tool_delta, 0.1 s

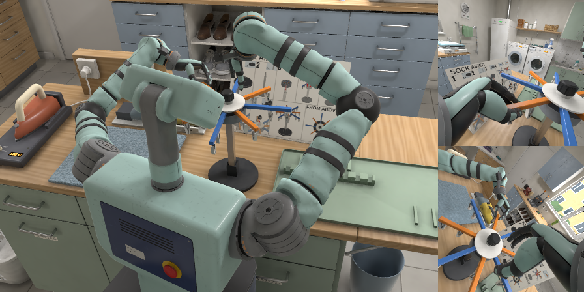R 11 592 992, 0 100 1, -19 -1 98, 50, tips 13 8 105, 20 70 106, 5 71 105. L -92 704 1161, 43 59 -68, -84 -1 -54, 9, tips 13 -27 105, 17 -49 106, 4 -49 106. Base. Camera 1879, -4 64 77, 100 7 0

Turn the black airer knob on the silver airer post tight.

R498494498501500500500t500499500i500500500m500500500 L499500499500500500491t501498499i500502500m500501500 B500500500
